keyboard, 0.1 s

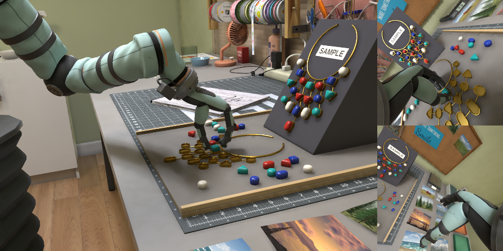R 23 -39 450, 0 100 0, 100 0 -10, 81, tips 13 -10 103, 18 89 104, 3 90 105. L 32 253 683, 0 100 0, -97 0 -25, 20, tips 13 -23 105, 18 -55 105, 4 -56 105. Camera 286, -2 30 95, 100 7 0

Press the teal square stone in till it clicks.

-
